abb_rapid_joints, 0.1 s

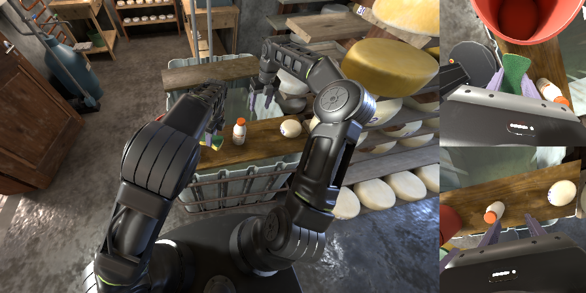R joints 23 35 25 70 -35 79 5, 589 -337 1025, 0 0 -100, 0 -100 0, 62. L joints -68 54 -44 86 14 63 78, 487 -86 981, 6 7 -100, 79 -61 0, 43. Torso joints 578. Camera 43 -18 1575, 55 -13 -82, -23 -97 0
T_ROB_R: MoveAbsJ [23.4,35.0,25.0,69.7,-34.8,79.3,4.6], vmax, fine, tool0;
T_ROB_R: g_MoveTo 62.2;
T_ROB_L: MoveAbsJ [-67.6,53.5,-44.1,85.5,14.0,62.8,78.0], vmax, fine, tool0;
T_ROB_L: g_MoveTo 43.2;
Set_torso [577.6];

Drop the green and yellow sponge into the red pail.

T_ROB_L: MoveAbsJ [-66.6,51.1,-45.4,82.2,12.3,68.0,76.9], vmax, fine, tool0;
T_ROB_L: g_MoveTo 41.0;
